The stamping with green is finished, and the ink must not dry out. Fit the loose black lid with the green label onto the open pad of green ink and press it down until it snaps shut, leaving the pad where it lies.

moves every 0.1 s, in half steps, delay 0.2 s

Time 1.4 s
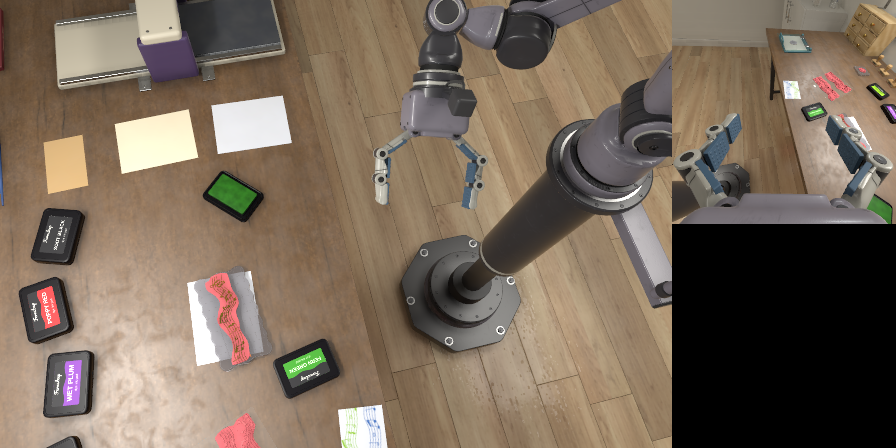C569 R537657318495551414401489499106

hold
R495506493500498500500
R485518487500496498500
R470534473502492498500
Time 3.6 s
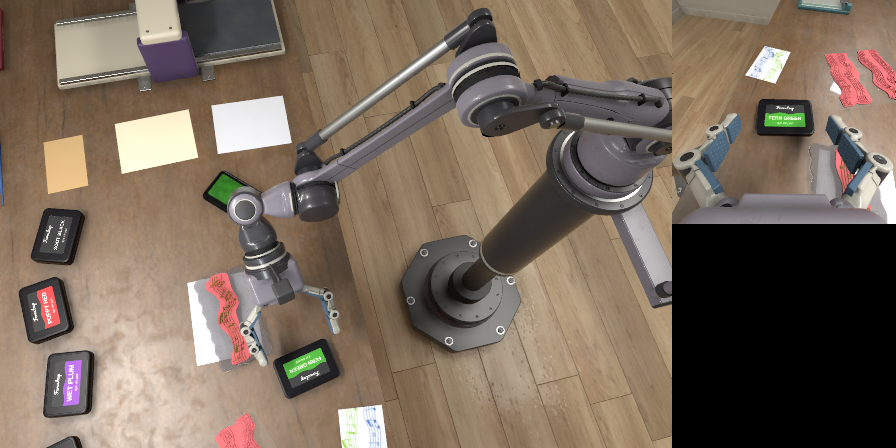C569 R496707279533558425408500460106

R505506490
R506516478
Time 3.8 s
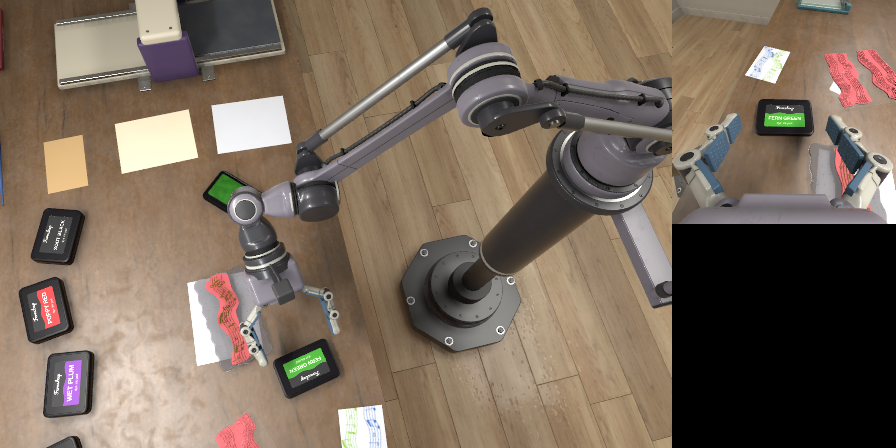C569 R496707279533558425408500460106

R509528471
R511534471
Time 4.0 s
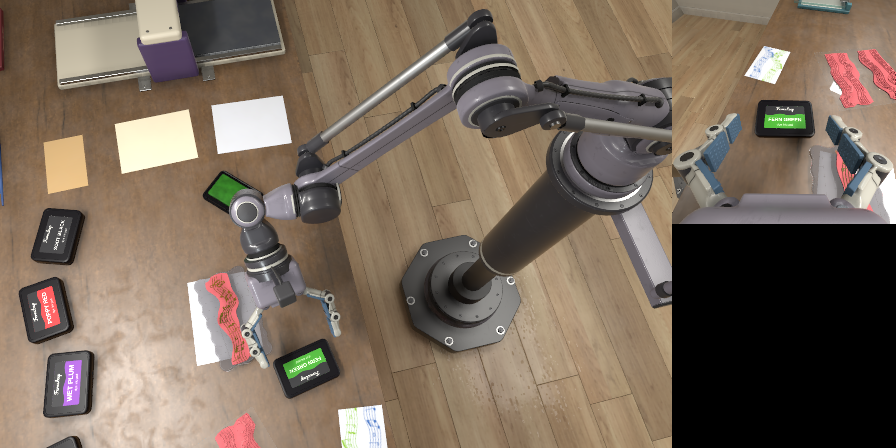C569 R497708278533558425408500460106

R508534481
R503530492
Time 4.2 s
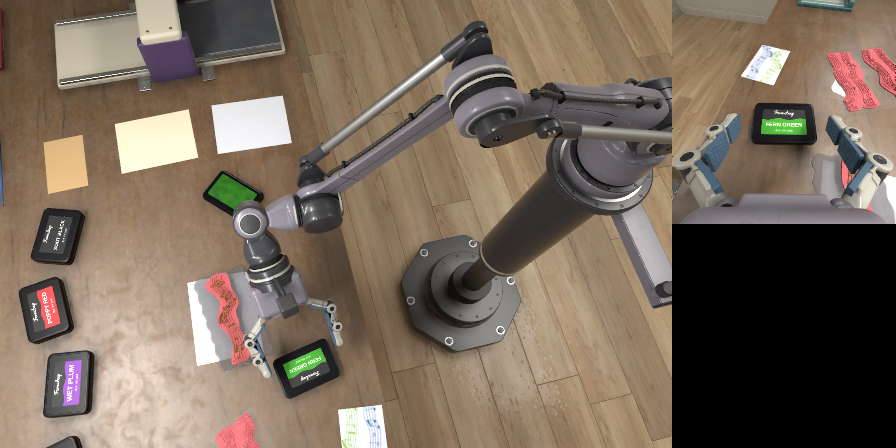C569 R498712274533558425408500460106

R500518498
hold
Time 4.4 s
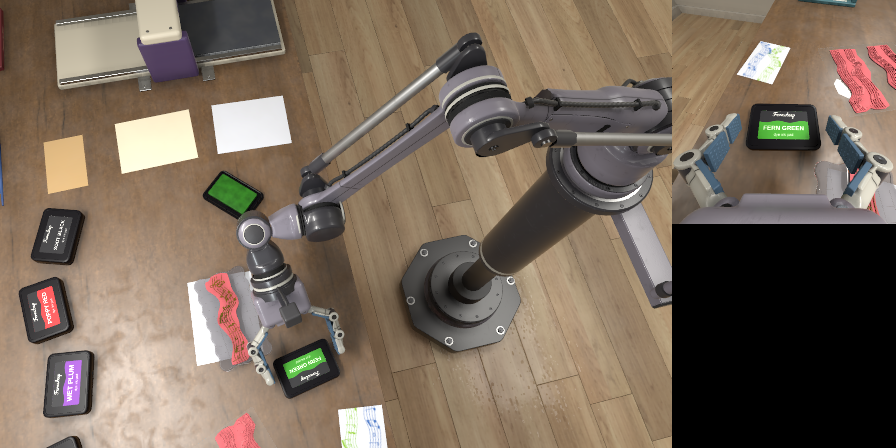C569 R499715273533558425408500460106

hold
R500500502502500500460
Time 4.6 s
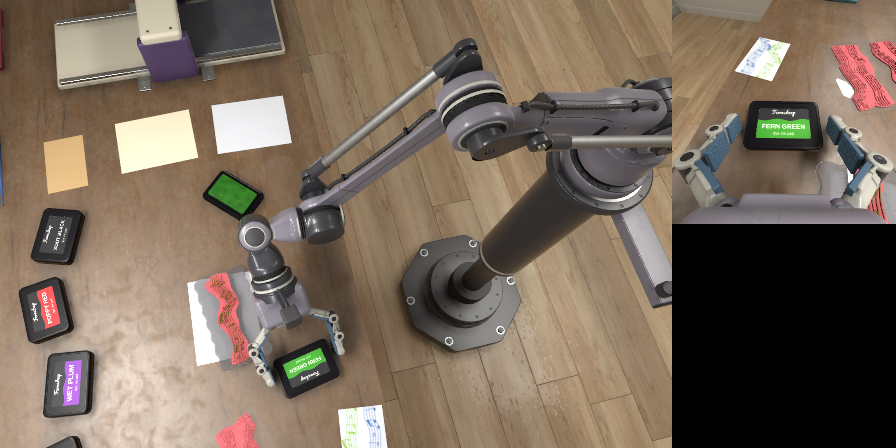C569 R499716272533557425408500460106

R500500500500500500460
R500500500500500500460
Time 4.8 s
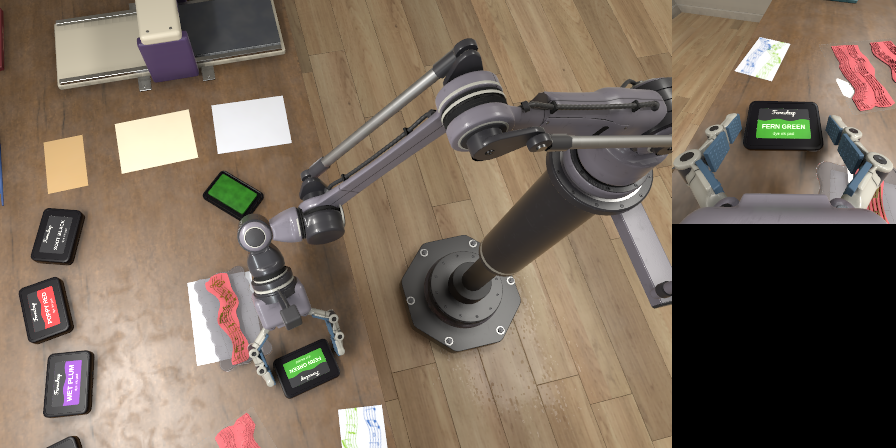C569 R499716273533558425408500460106

R500500500500500500490
R500500500500500500490
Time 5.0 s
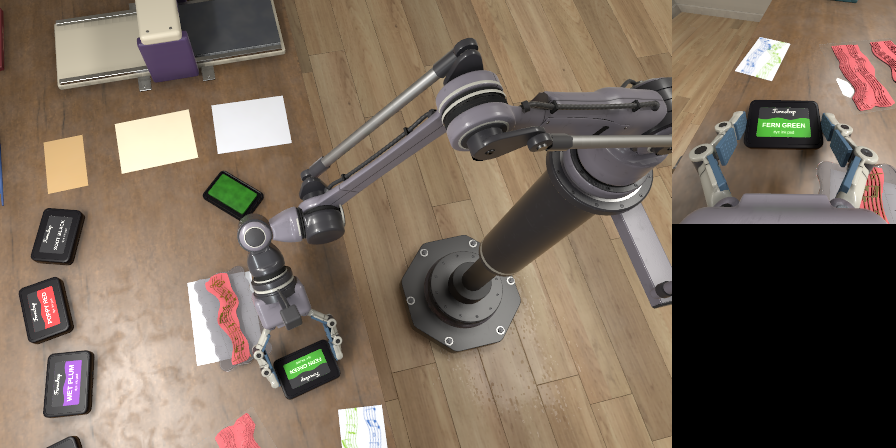C569 R499716273533558425408500460094

R500500500500500500490
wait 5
R500482500
R498462504
R490448521500508500500
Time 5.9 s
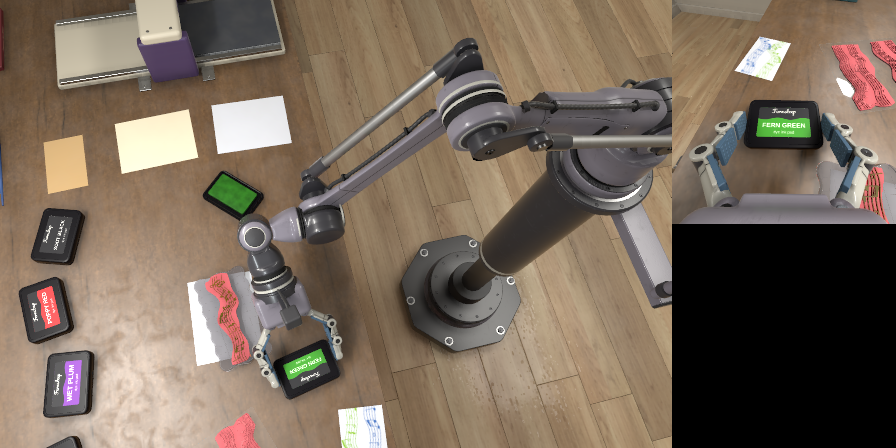C569 R499716273533558425408500460094

R478442542500518500500
R468462565500528500500
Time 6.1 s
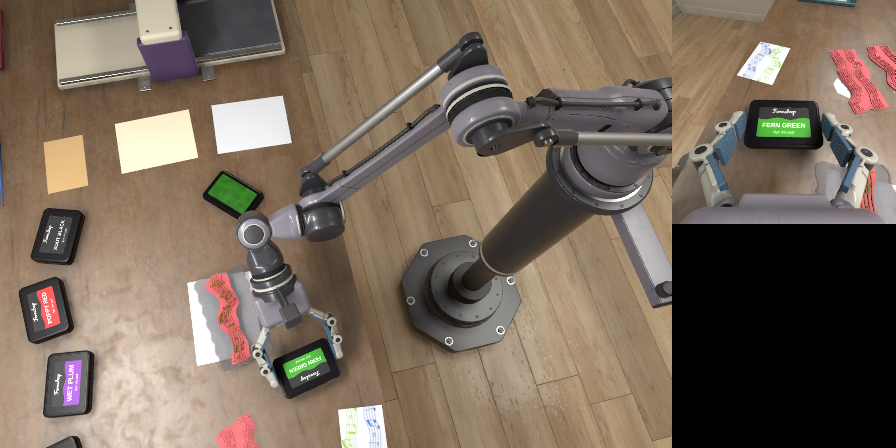C569 R499712273533558425408500460094

R460490583498534500500
R456502588498538500500
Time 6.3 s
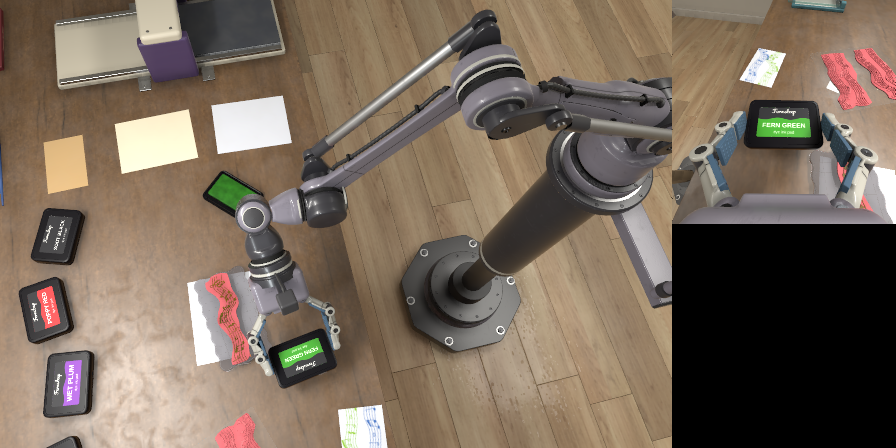C569 R496706277528558424406500466094

R456504588500538500500
R456506588502536500500
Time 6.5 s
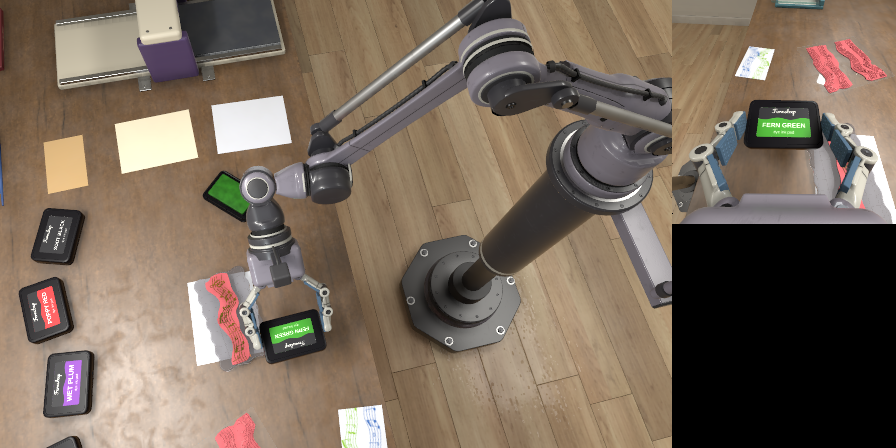C569 R492705286518558420402500478094

R456506588502536500500
R456506588500538500500
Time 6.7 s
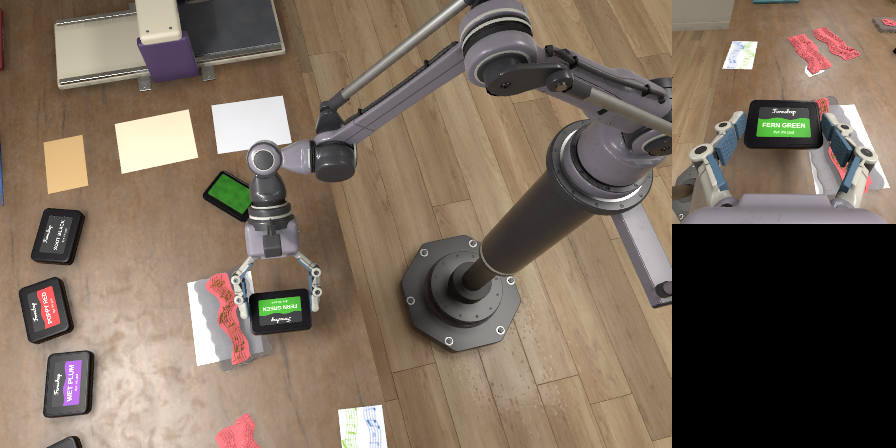C569 R486705298503557418400500496094

R456504588500538500500
R456504590500538500500
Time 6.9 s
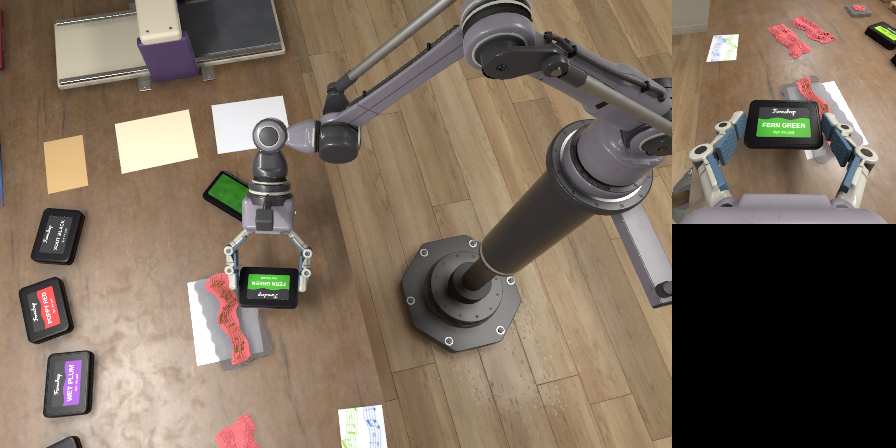C569 R482706306495558419400500506094

R458506589502536500500
R458506587502536500500
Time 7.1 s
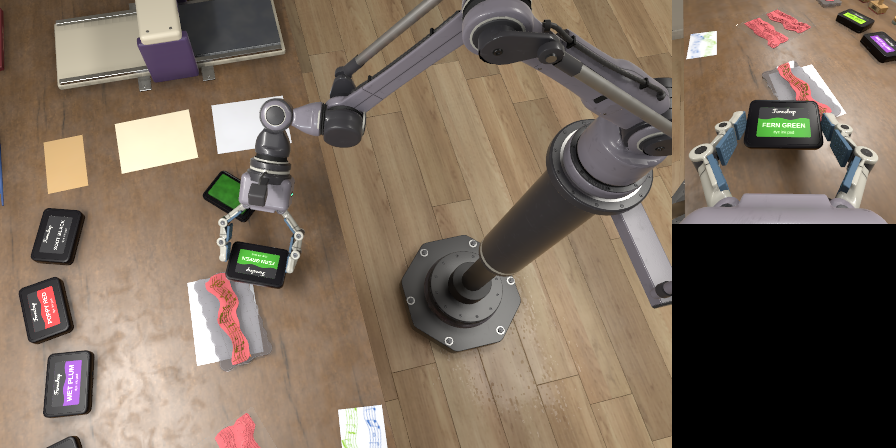C569 R476706318480558421403501524094

R461504581500534500500
R470502564500526500500
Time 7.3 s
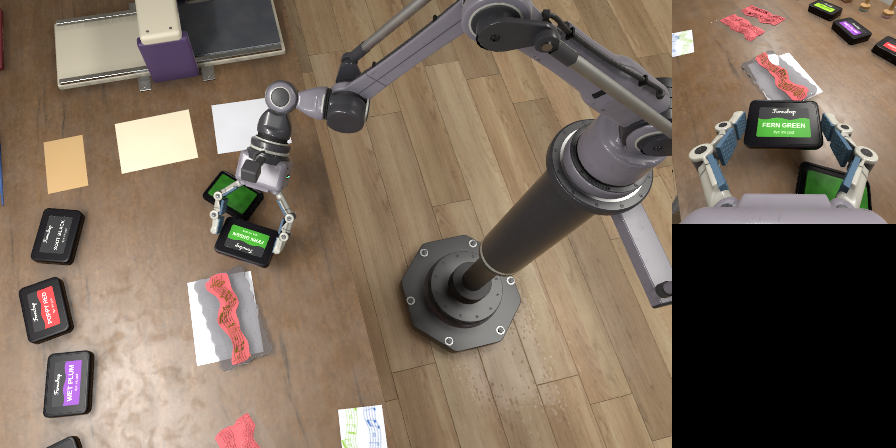C569 R471707328470558424407500537094

R480502542500518500500
R488502521
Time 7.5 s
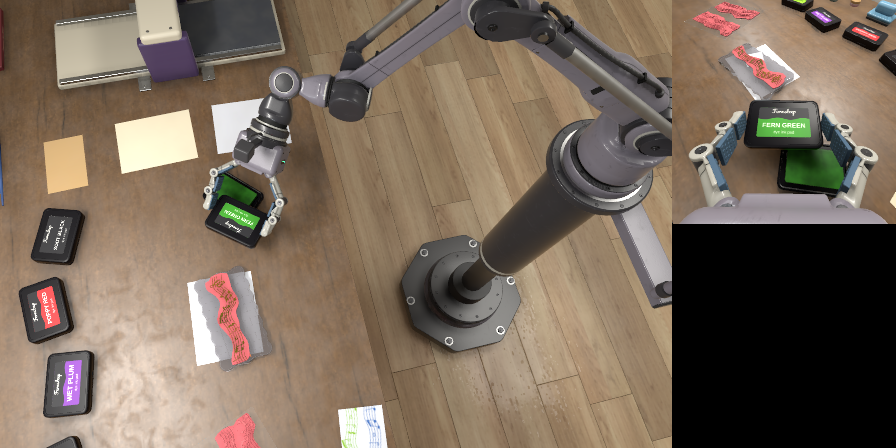C569 R468707335463558427411501546094

R495500506
hold
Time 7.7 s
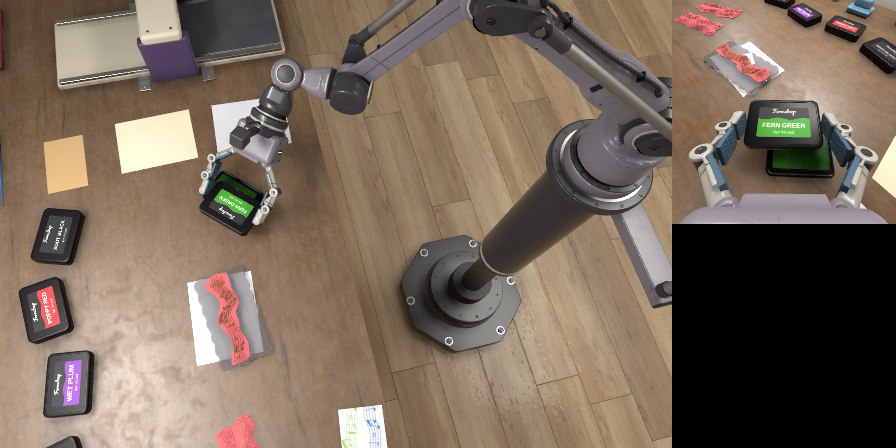C569 R465707340457558430415501553094

hold
hold
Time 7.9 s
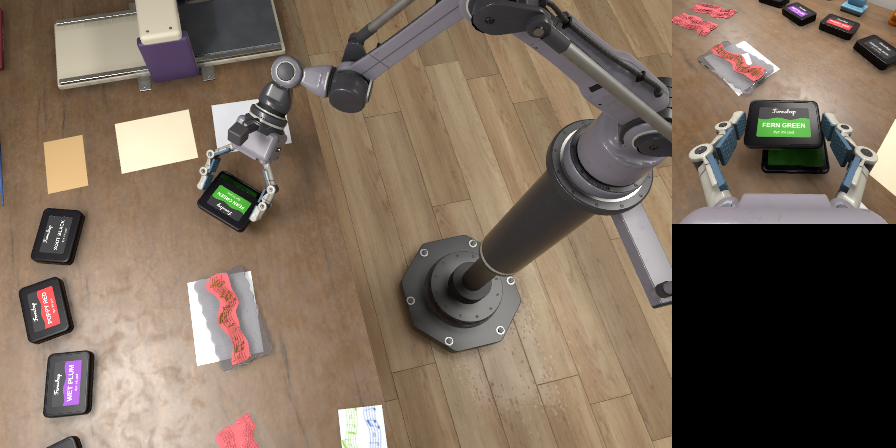C569 R465707340457558431415501553094

hold
R501504516
R501510534
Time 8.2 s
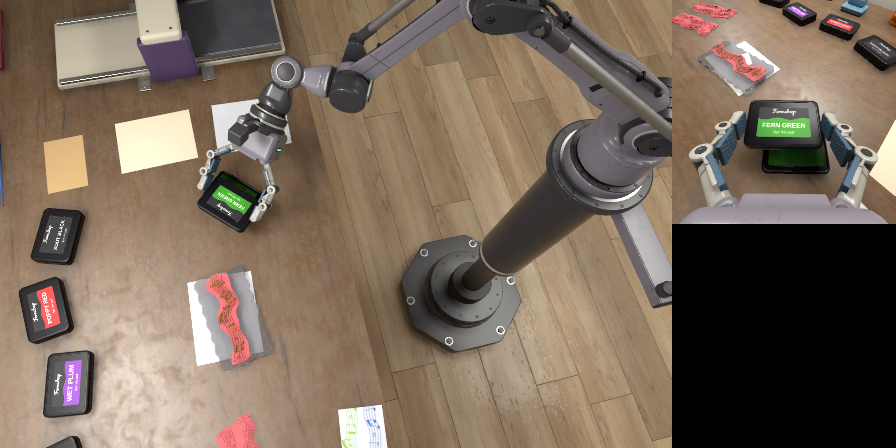C569 R465707340457558431415501553094

R500518540
R499526532
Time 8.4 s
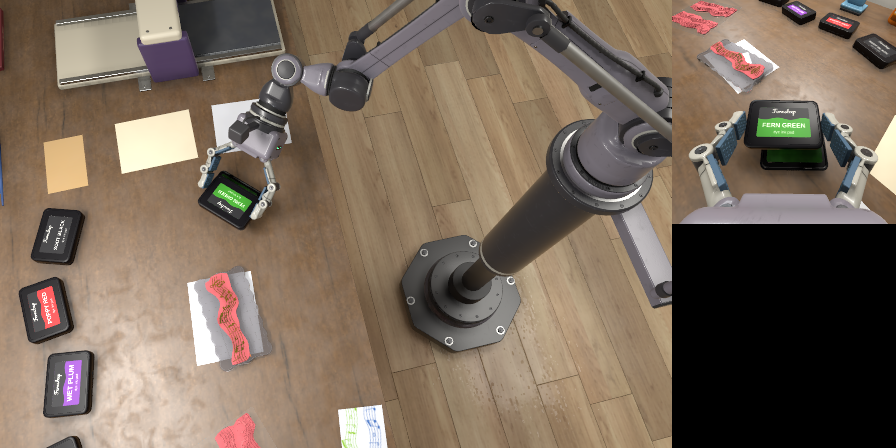C569 R465708344457558431415501553094

R500526518502500500500
R499520508
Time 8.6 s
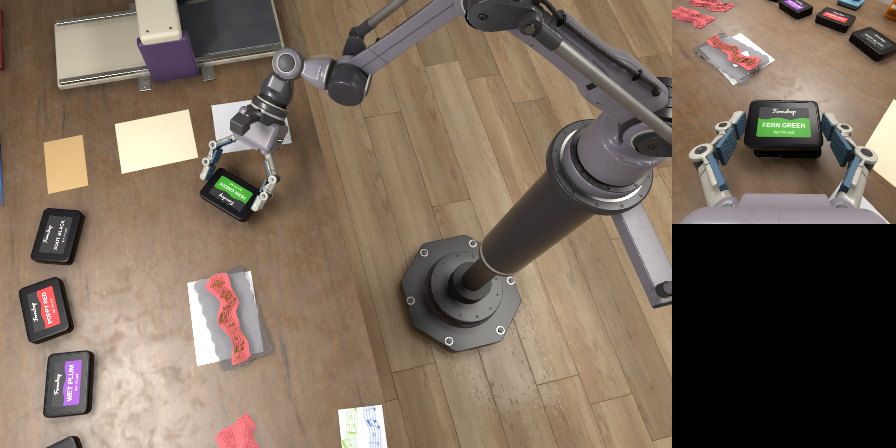C569 R465710347457558430415501553094

R500512502
R500504500
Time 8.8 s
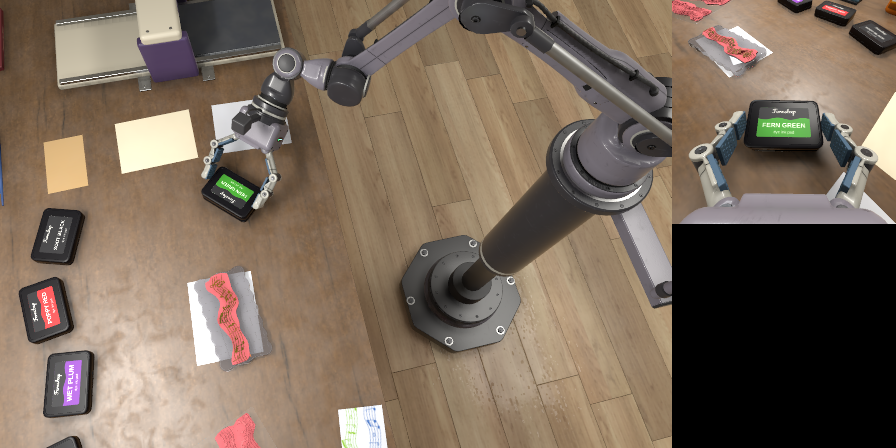C569 R465713348457558431415500553094

hold
hold
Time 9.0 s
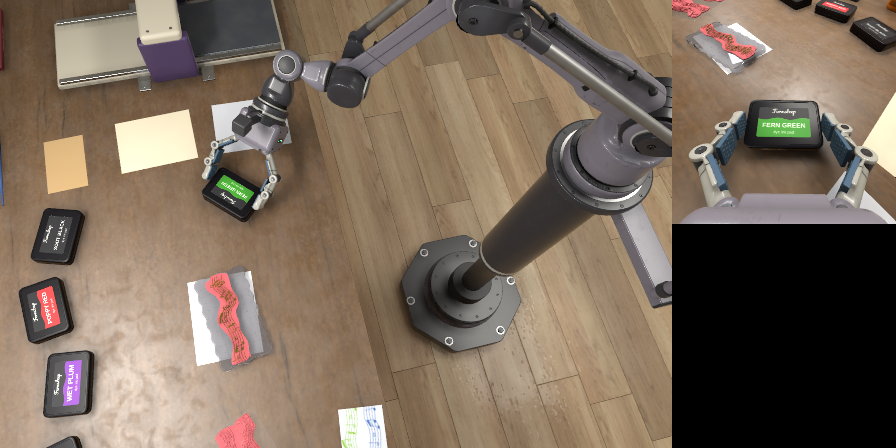C569 R465714348457558431415500553094

R500504500
R500508500
R500512500
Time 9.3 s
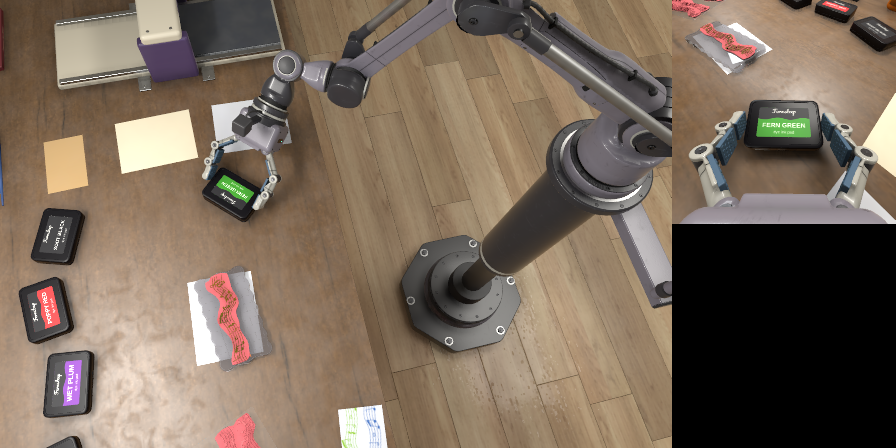C569 R465714348457558431415500553094

R500514500
R500514500
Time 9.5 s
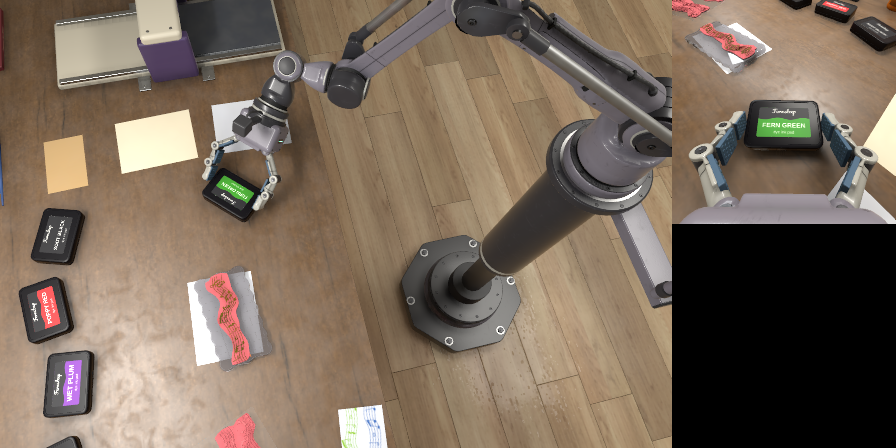C569 R465714348457558431415500553094

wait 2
R500506500
R500502498502500500514
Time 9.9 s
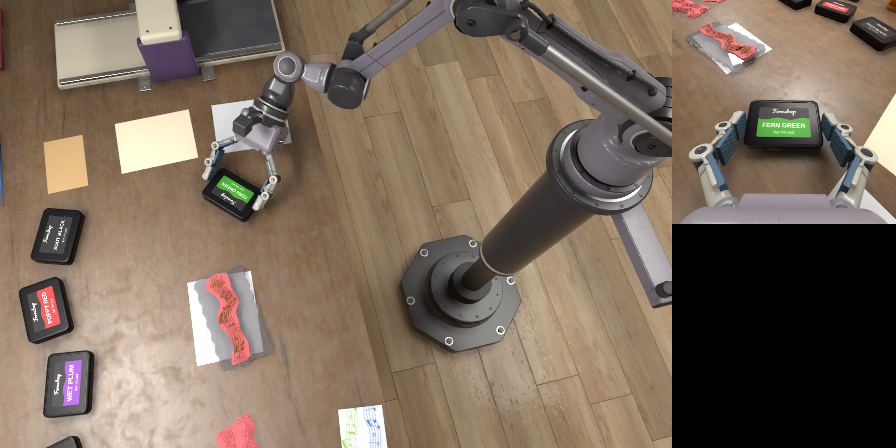C569 R465715348457557430415500553095

R500500500
hold
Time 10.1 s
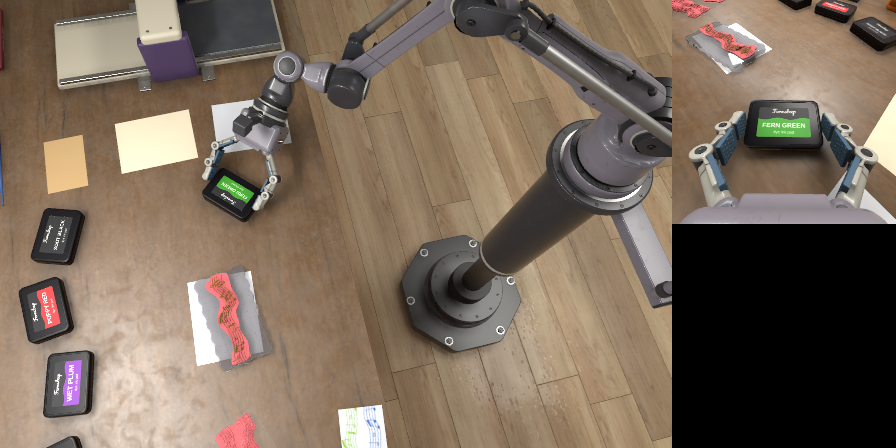C569 R465714348457558431415500553095

hold
R500498500
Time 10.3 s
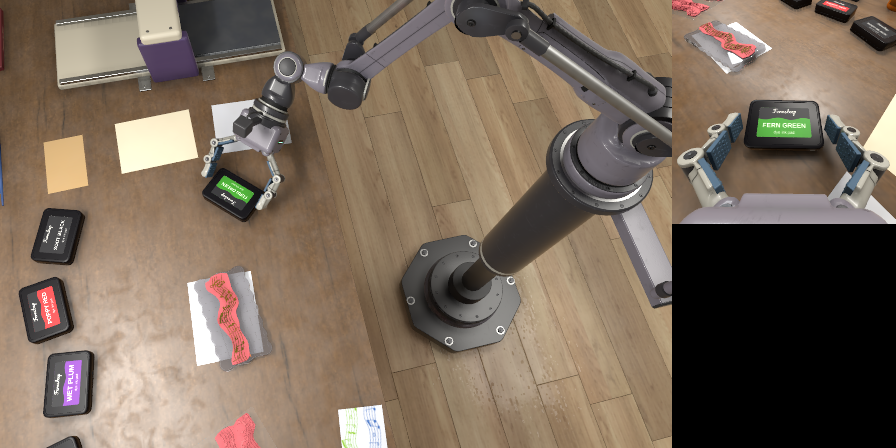C569 R465715348457558431415500553106

R500486500
R502472500
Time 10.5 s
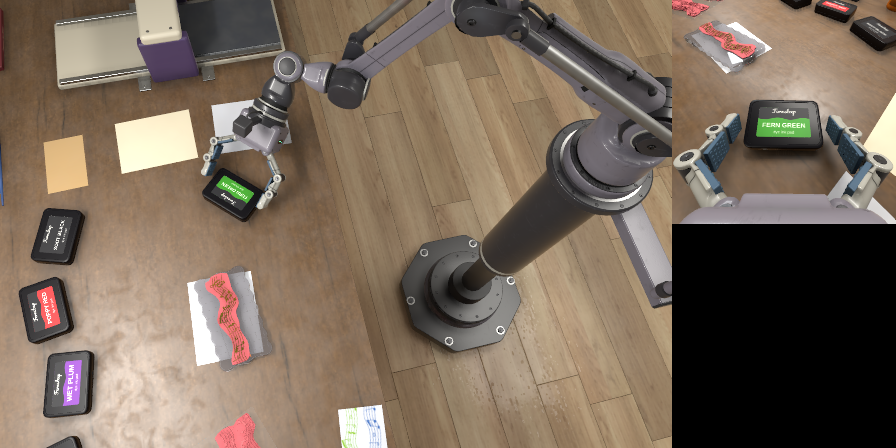C569 R465714348457558431415500553106

R504452504
R507434513
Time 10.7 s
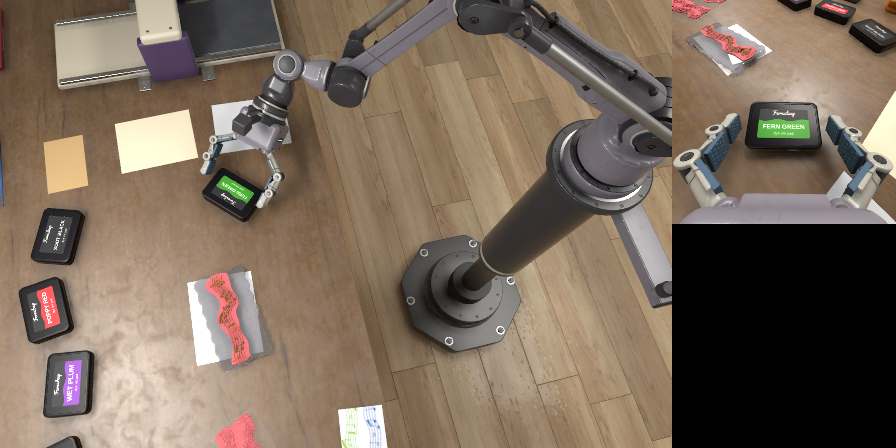C569 R465712348457558431415500553106

R516426524
R521424532
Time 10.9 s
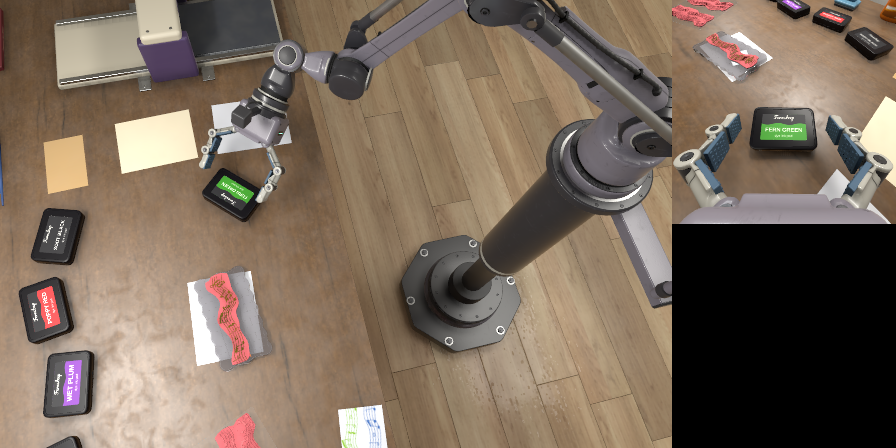C569 R466706349457558431415500553106

R521428534
R519436530
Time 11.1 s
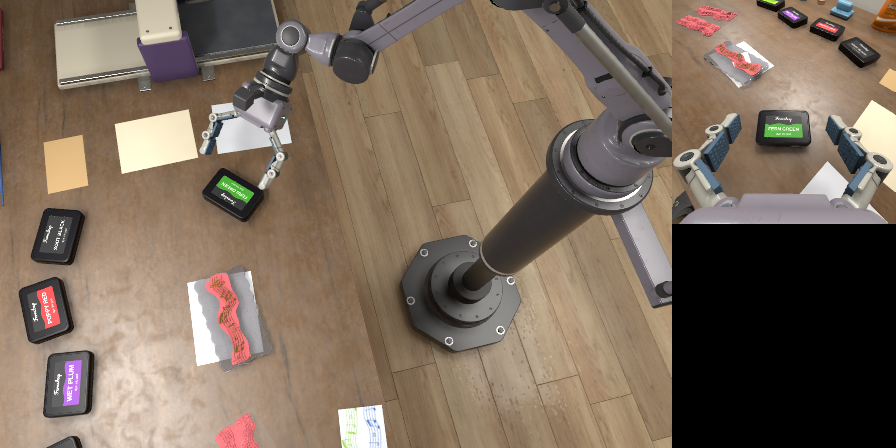C569 R468696353457558431415500553106

R516452524
R511468515
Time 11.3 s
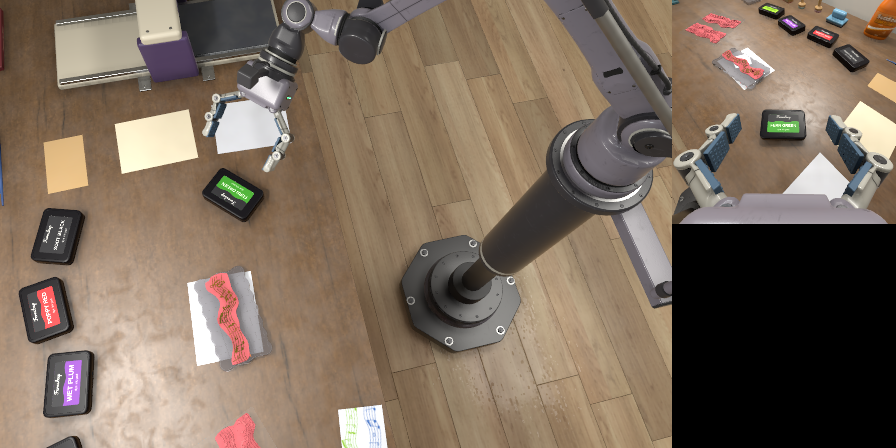C569 R470689357457558431415500553106

R503484506
hold
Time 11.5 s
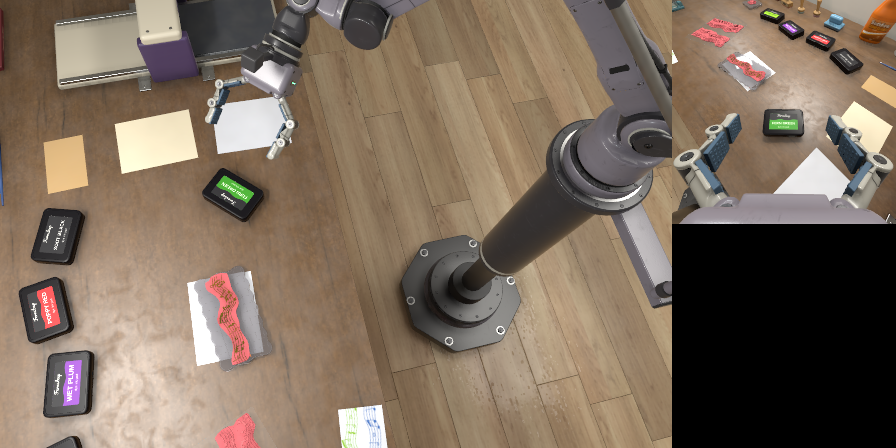C569 R471685358457558431415500553106

R500500500
hold
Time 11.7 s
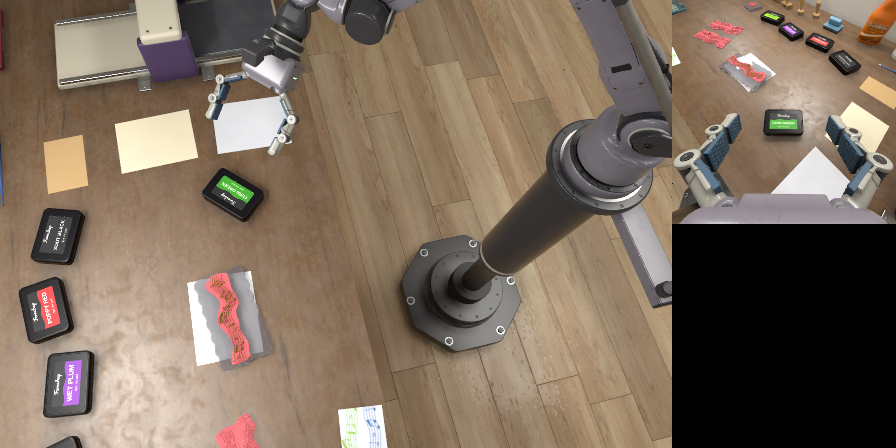C569 R472684359457558431415500553106

hold
hold
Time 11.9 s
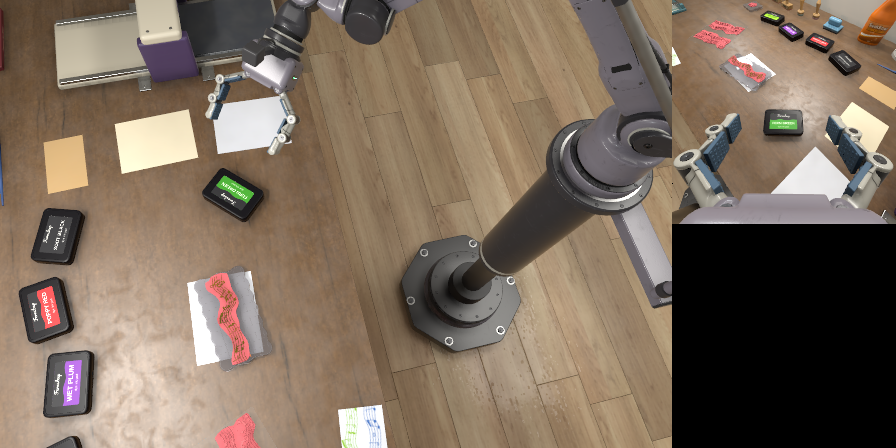C569 R472684359457558431415500553106

hold
hold
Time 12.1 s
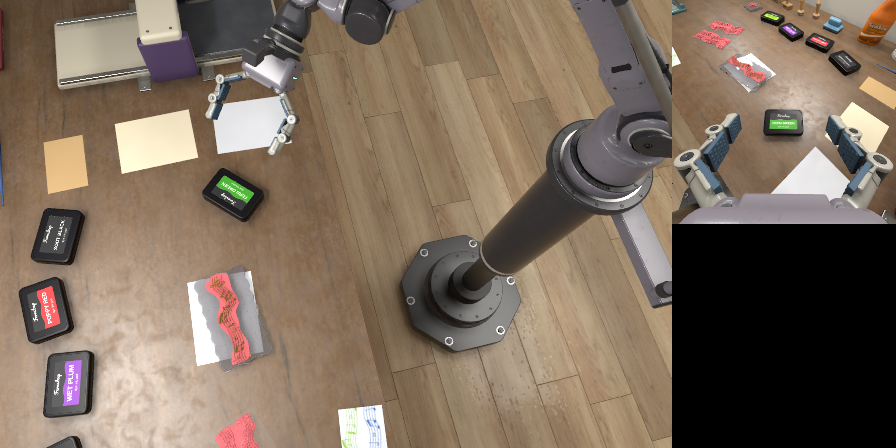C569 R472684359457558431415500553106

hold
hold
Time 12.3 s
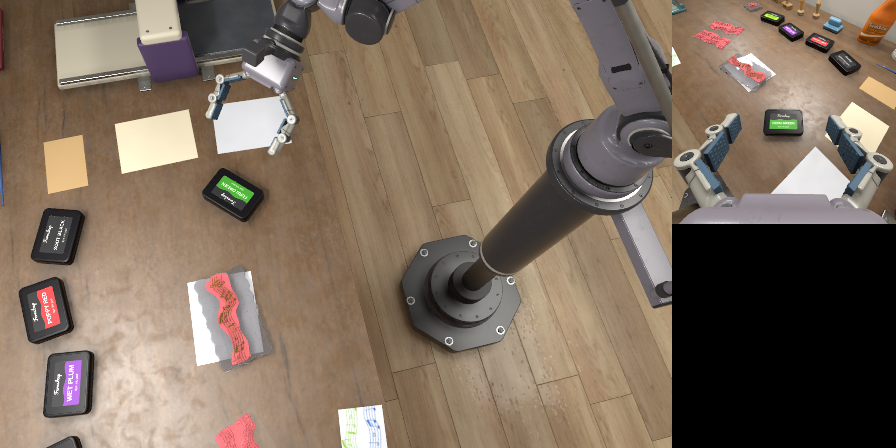C569 R472684359457558431415500553106

hold
hold
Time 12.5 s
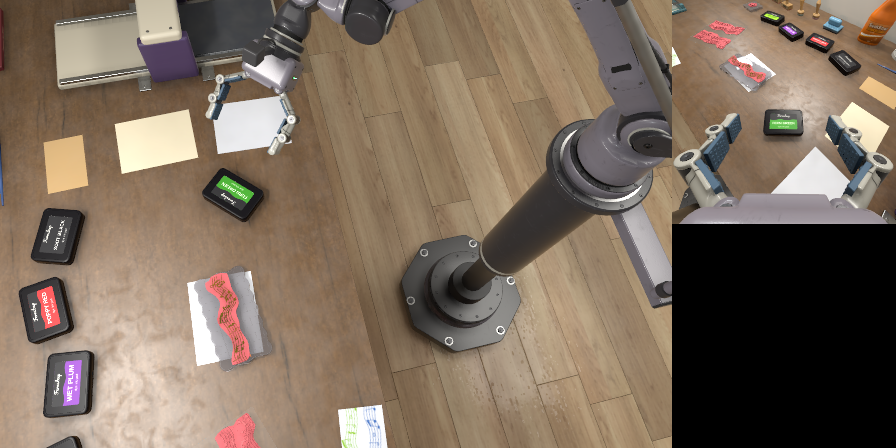C569 R472684359457558431415500553106

done
